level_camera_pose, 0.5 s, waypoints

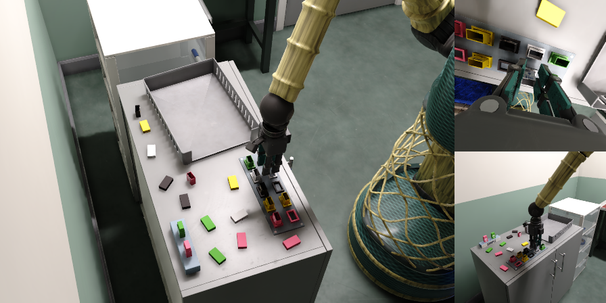R 140 1205 931, -1 100 0, -33 0 94, 25. Base. Camera 1264, 1 78 63, 100 -2 0
R535801483499600500467500594025 B500500500

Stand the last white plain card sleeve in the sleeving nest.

R535805483499600500467500594023
